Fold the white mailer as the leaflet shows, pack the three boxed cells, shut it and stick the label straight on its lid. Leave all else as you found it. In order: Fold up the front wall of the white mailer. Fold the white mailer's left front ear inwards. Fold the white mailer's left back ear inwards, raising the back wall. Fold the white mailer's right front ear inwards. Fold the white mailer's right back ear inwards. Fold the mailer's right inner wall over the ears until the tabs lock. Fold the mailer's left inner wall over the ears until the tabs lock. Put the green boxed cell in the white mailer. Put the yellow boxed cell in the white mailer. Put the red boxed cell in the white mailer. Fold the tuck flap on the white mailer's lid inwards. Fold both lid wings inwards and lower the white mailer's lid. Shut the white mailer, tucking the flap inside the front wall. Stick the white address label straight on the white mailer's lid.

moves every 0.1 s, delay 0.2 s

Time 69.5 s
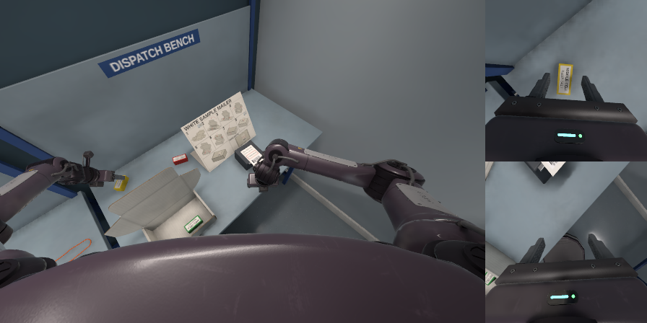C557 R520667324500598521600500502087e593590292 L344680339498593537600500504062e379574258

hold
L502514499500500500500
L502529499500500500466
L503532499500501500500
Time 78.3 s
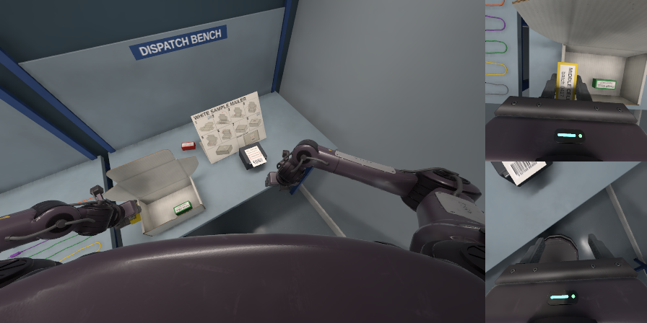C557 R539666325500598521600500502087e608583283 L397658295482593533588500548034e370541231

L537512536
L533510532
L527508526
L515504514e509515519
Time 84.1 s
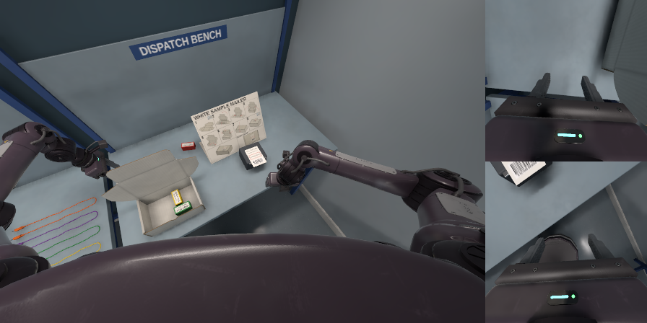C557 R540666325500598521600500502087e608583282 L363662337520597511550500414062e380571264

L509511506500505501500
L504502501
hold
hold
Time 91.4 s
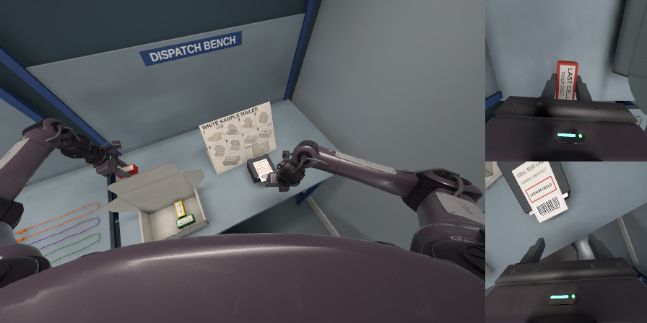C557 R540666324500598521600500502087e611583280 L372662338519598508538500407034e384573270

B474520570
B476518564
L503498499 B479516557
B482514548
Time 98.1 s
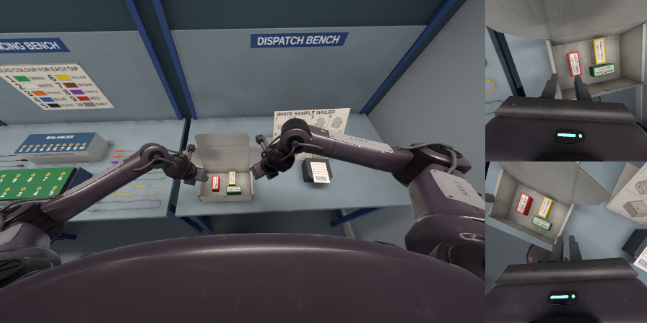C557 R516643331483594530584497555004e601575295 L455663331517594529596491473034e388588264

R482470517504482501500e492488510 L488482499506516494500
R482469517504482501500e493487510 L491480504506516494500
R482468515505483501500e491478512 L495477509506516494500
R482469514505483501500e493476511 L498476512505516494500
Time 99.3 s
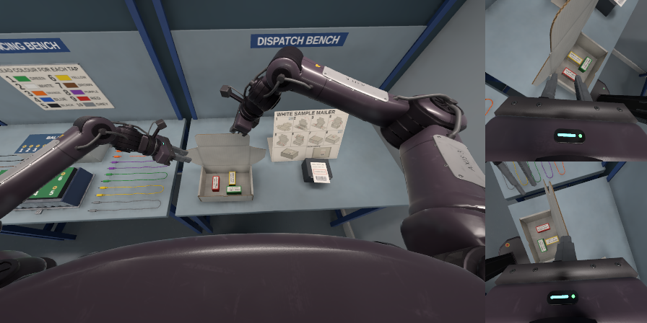C557 R490610356456587523519484597000e588556308 L446634343560577521547487413034e377571257

R475518522505484501500 L498496514505517494500
R475526514504485501500 L498505514506516494500
R480530499503491501500 L499515514506516495500e521498536
R486528487502496500500 L503522513505515495500e525493541
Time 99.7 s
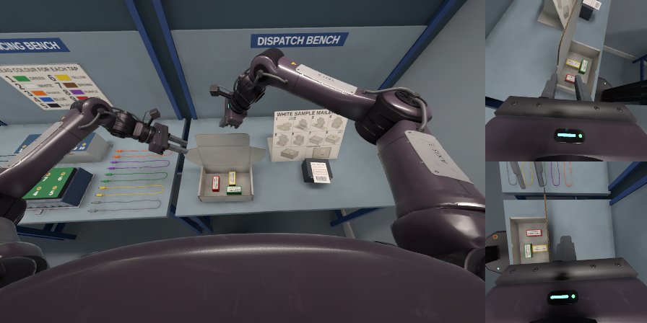C557 R478617367450585517494477597000e576557312 L444630349571569510523491403034e382572267

R494518487501499500500 L517527509504510497500e524498533
L530530504503505499500e523510522
L532528499
L527522498
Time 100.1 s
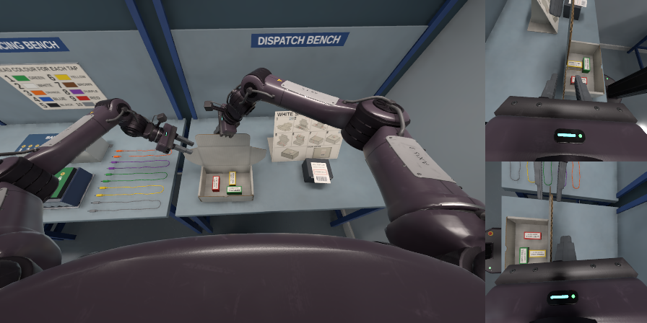C557 R473627364449585515488475596000e571562312 L449641355577564501504497400034e391571280

L514511498
L504502499
hold
hold
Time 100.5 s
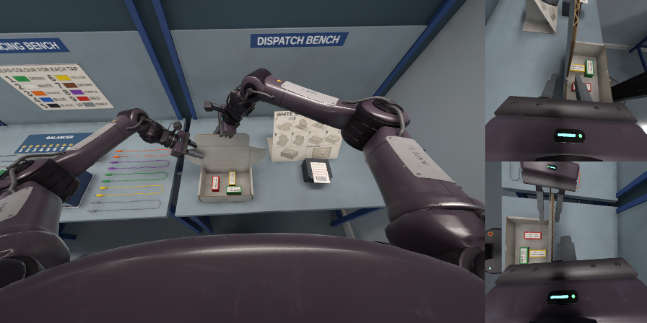C557 R472627364449585516488475596000e570562312 L457649355577564501503498400034e395577284

L502499498
hold
R503499498 L503499497
L503498497
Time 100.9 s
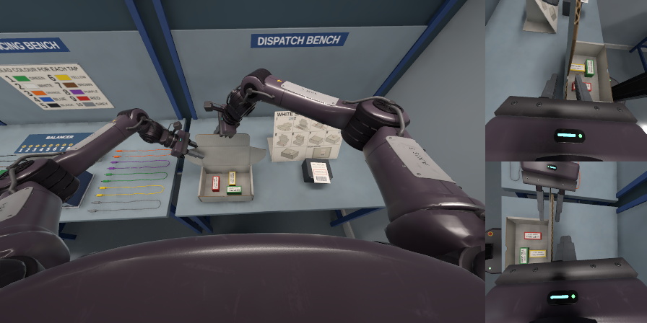C557 R472627364449585516488475596000e571562312 L457649355577564501503498400034e396577283

R502499499
L502499498
hold
hold
L501499498500500500466
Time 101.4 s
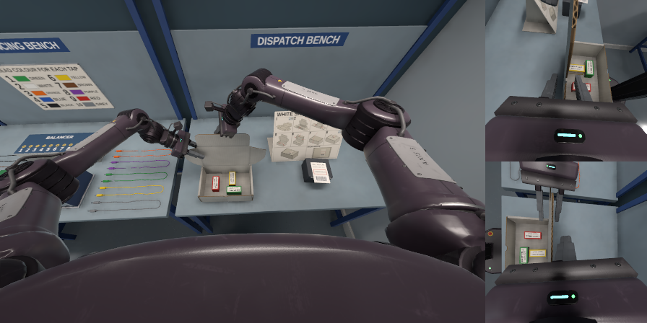C557 R473627364449585516488475596000e571562312 L458649355577564501503498400034e395577283

hold
R501499498
hold
hold
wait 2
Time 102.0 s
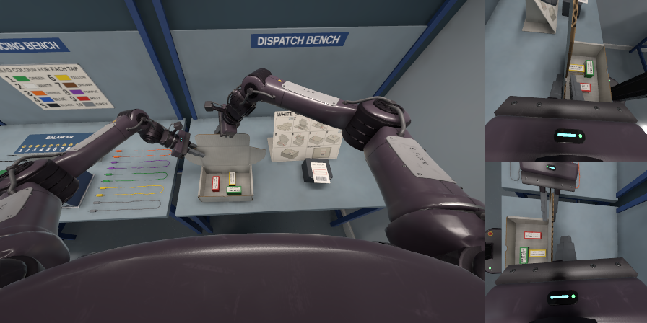C557 R473627364449585516488475596000e571562312 L458649355577564501503497400006e395577283

hold
R502497493
R502491480
R502490470
R502496466
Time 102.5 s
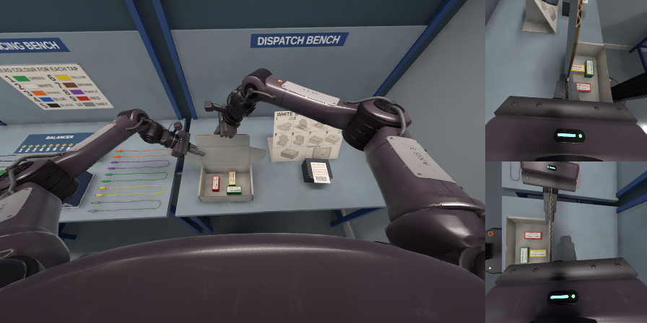C557 R473626363449585516488475596000e572562312 L458649355577564501503498400002e395577283

R502505466
R501514469
R501522472
R501529479
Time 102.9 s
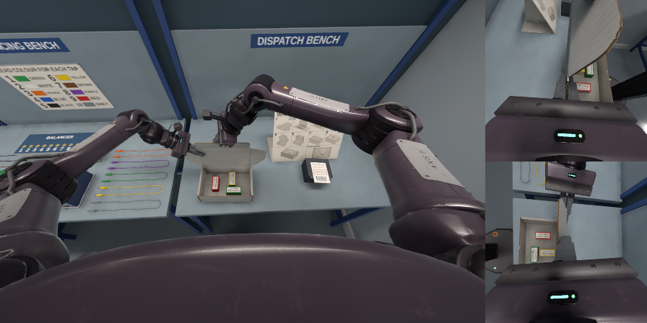C557 R473625351449584517489474596000e578564310 L458649354577564501502499400002e395577283

R501531486
R501529493
R502525498
R502516499
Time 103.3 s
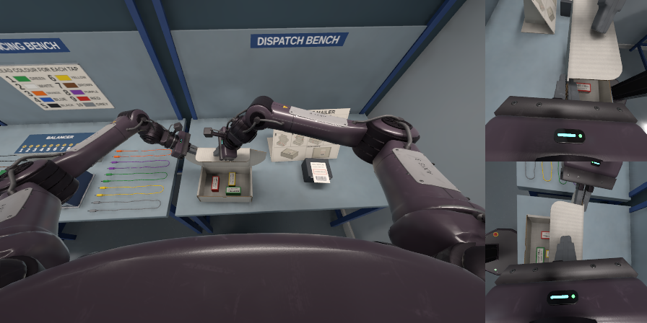C557 R473635344449584517489474596000e579570308 L458649355577564500501499400002e395577284

R505502499 L500498501499498500523
R514483497
R524467498500500499540
R532460498500502500540e526479496
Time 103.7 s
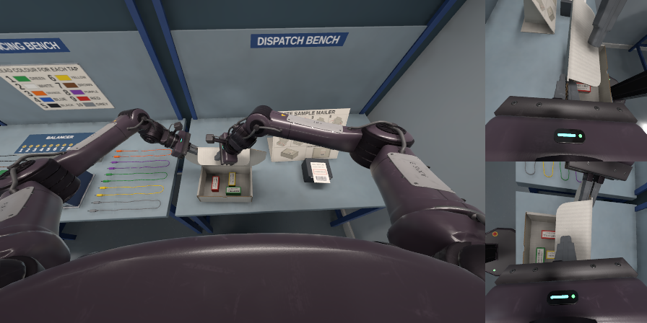C557 R474640343448584516488475596000e580572307 L458649355577564500502498400002e396577284

R539466496501504501540 L496494498
R546482494502508502540 L483483497
R552496494503512502540 L470474498501499501540
R554505495504513502540 L464473501503495503540
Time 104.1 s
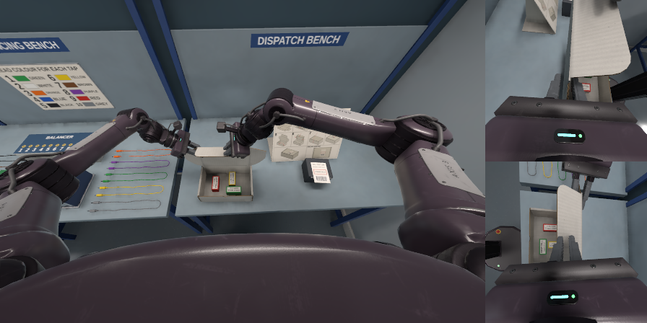C557 R486626342449584518491474596018e592565304 L457648355577564501503497400026e395576283

R554510499504514503500 L466478502505491504532
R552515506504515503500e535498461 L469488504506488506500
R549519514505514503500e525497467 L472497505507486507500
R545522524505514502500 L474503507508485507500
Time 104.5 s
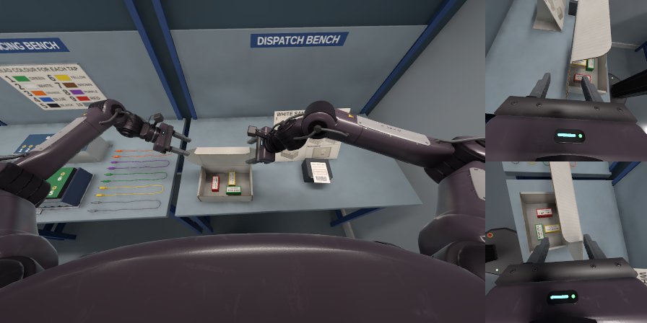C557 R509627341451581533511469594072e612565288 L442637356574567509511502401066e386571276

R540525530504514502500 L474506508508484507500
R536526535504514503500 L473507509509484507500
R530527537505514503500 L475510509509485507500
R521527540505514503500 L480513509508485507500
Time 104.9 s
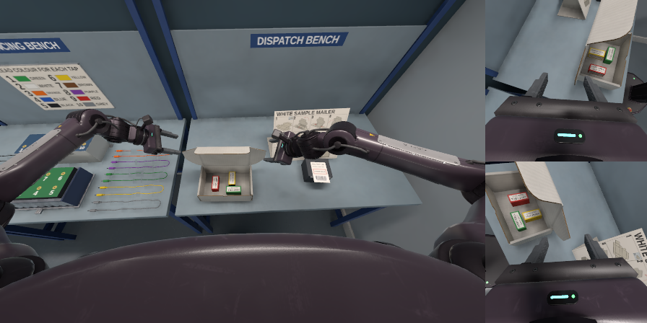C557 R529636352457576548532463587072e620565277 L429638360562572532532515406072e379570264

R508526538504512502500 L486515510508485507500
R493521528502508501500 L492519512508485508500
R485514516501504501500 L500521512507487507500
R489506506 L512519511505491504500
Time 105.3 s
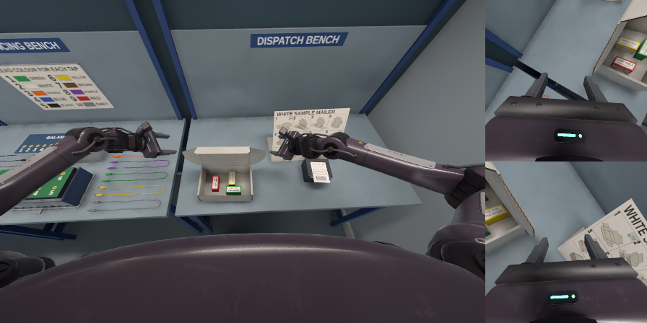C557 R538648369465571561551460576072e617572279 L420644364544572554549530419072e376570256

L518514507503495502500e509513511
R501499498 L512506502
hold
L501499499
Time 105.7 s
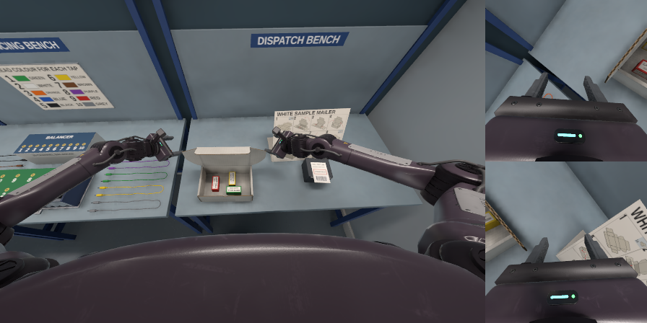C557 R534652373466570562554460574072e613576282 L424652369530570564558540429072e379575257

hold
hold
hold
R499499499 L500499499
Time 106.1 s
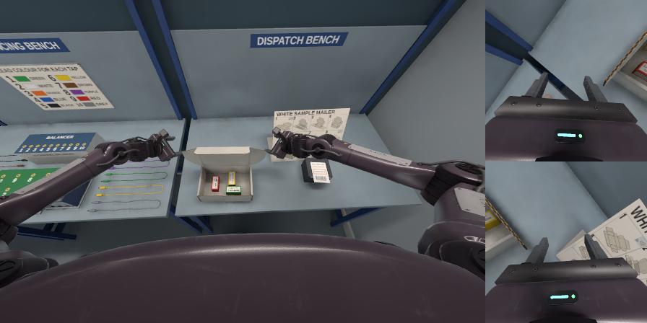C557 R534652373466570562554460574072e612576282 L424653370530570565558540429072e379576258

R498499499 L500499499
hold
L500499499
hold
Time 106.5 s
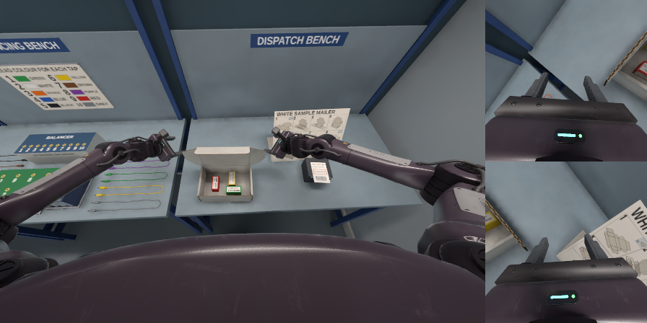C557 R534652373466570562554460574072e612576282 L424653370530570564558540429072e379576258

hold
R497499487501504500500 L505498490500498500500
R494498476501508500500e502501496 L509498481500495500500
R498498473500511500500 L505498476501491500500
R501498476500513500500 L501499476501488500500
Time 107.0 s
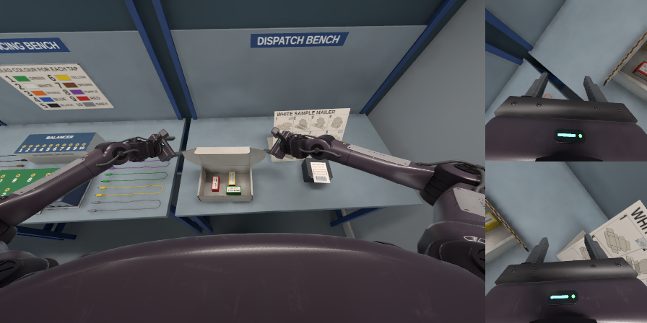C557 R533652371468570563555460573072e612576281 L425653368529570565559540430072e378575257

R500500477500514501500 L501501477500486500500
R499500479500515501500 L502501479500484499500
R497500480500515501500 L505501480500485499500
R494501481500515501500 L507501481500486499500
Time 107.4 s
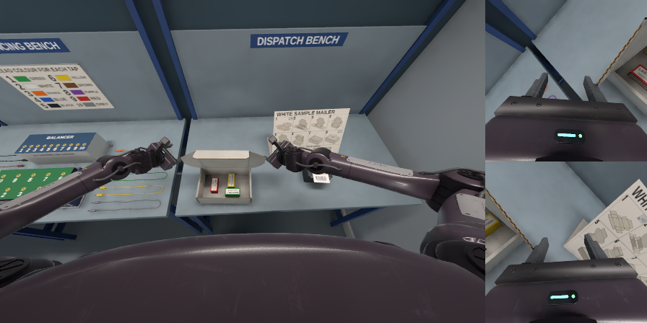C557 R534653361481570568567459562071e614578279 L424653359517570569569541441071e376573251

R493502482500513501500 L508503482500488499500
R491503483501509500500 L509504484500491500500
R485503486501499500500 L516504486500501500500
R478504487500489500500 L523504487500511500500
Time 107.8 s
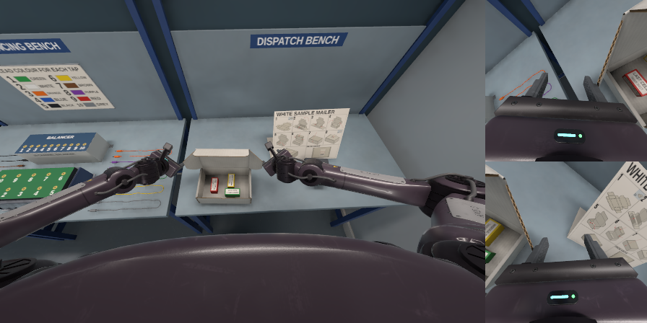C557 R533653353494571571579460547072e612582279 L426653351503570571581540457071e375573248

R476504490500485500500e497496508 L526504490500516500500
R475503493500483500500 L526503493500518500500
R478502497500482500500 L523502498501518500500
R481502500500482500500 L520502500500518500500
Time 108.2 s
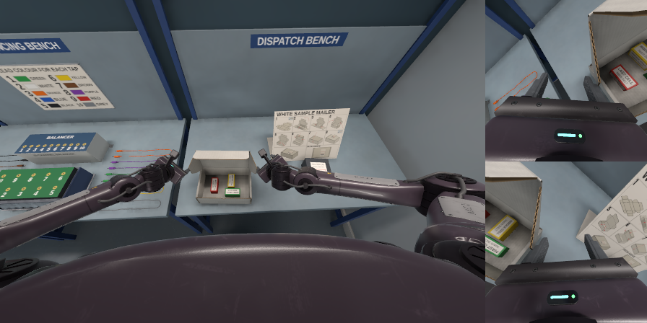C557 R525655348486570570573460555072e611582280 L434655346511571570575540447071e375574247

R483501502500482500500 L518500503500518500500
R484500504500482501500 L517499505500518500500
R488500505500482501500 L513500505500518500500
R492501505500482500500 L509500505500518499500
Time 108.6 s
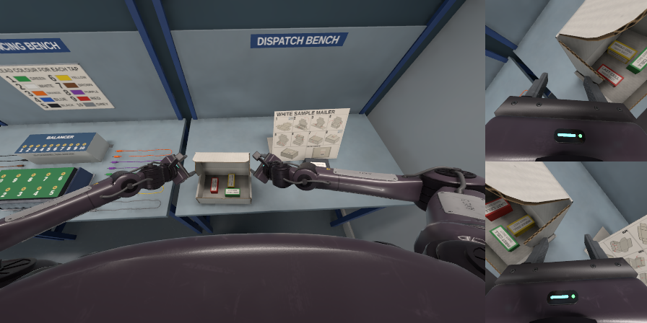C557 R516656348468570563555459573072e610580282 L443656346530570564558541429072e376574249

R494501504500482500500 L507500504500518500500
R493500503501481500500e497492509 L507500503501519500500
R492499502501481500500e495492511 L508500502500519500500
R492498501500481500500 L508499501500518500500
